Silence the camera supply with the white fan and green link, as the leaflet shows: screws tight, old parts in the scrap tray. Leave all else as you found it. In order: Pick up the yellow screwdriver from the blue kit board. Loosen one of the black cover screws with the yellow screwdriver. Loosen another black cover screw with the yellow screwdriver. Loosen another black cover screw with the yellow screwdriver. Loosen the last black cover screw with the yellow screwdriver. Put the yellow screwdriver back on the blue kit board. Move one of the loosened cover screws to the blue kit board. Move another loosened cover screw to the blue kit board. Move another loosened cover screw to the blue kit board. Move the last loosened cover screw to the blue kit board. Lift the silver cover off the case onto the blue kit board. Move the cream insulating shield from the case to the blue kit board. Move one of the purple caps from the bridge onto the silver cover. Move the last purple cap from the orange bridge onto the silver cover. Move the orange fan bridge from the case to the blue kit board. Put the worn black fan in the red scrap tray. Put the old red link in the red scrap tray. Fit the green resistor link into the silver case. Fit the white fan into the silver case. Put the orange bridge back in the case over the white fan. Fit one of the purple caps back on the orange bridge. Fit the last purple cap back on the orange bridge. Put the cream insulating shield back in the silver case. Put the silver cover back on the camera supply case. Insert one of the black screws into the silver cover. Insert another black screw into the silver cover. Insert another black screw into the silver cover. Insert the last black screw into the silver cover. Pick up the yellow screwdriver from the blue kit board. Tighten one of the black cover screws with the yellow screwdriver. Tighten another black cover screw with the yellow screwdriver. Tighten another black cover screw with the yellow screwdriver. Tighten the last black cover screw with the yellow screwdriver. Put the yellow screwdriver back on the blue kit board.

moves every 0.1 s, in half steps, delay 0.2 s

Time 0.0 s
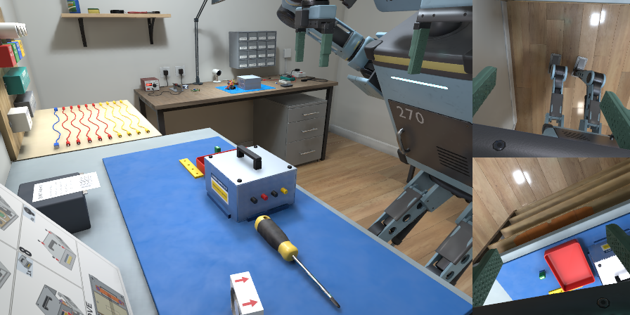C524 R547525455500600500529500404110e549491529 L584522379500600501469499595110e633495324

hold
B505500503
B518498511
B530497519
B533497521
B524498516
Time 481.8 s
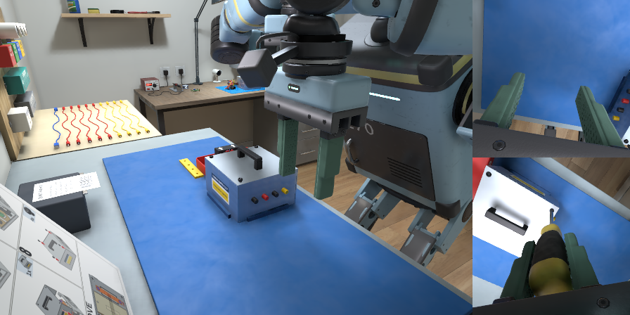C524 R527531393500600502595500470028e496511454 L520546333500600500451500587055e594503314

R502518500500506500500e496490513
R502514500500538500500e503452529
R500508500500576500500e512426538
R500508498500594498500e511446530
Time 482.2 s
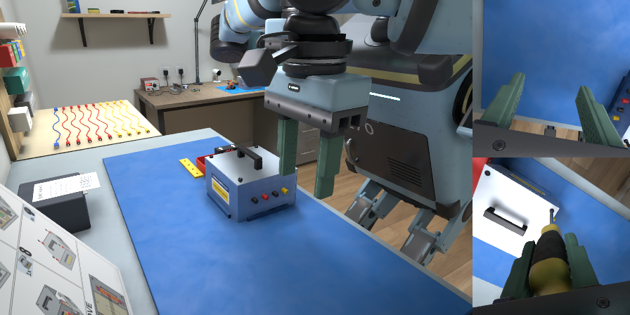C524 R527532393500600502595501469028e496509455 L520546333500600500451500587055e594503314

R500508498502596498500e507470517
R500508498502594498500e506478513
R500508500500596498500e506478513
R500508500500596500500e504484513
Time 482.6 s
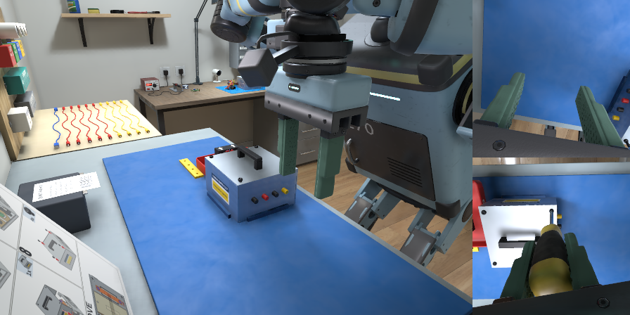C524 R527532393501600501558500418028e498497461 L520546333500600500451500587055e594503314

R500508500502596500500e503490509
R500508500502596498500e507484509
R500508500502596498500e510478512
R500508500502596500500e512476510
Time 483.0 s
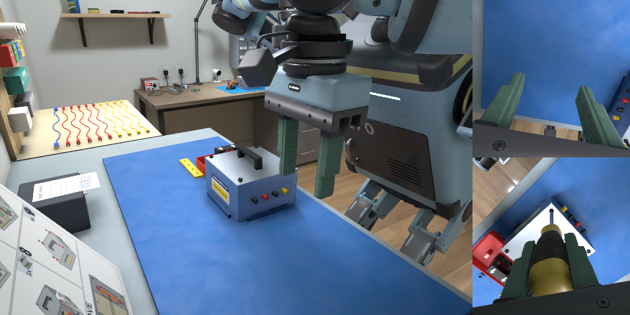C524 R527532393502600499490499401028e500493464 L520546333500600500451500587055e594503314

R500510500502596500500e507486505
R500510500502596498500e502496502
R500506502500590498500e500498502
R500506502500556498500
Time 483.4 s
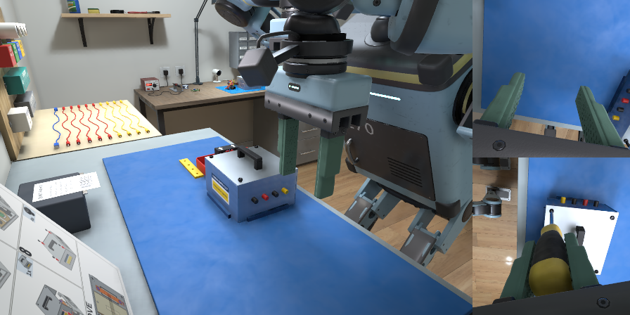C524 R527533393501600497426498432029e502488466 L520546333500600500451500587055e594503314

R500506500502520498500
hold
hold
R500506502500544498500
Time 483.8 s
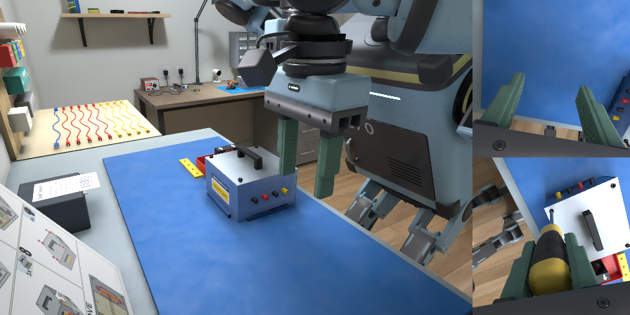C524 R527533393500600496405499469028e502487467 L520546333500600500451500587055e594503314

R500506502500586498500e506492503
R500506502502600498500e506494499
R500506500502596498500e499504494
R500506500502562498500
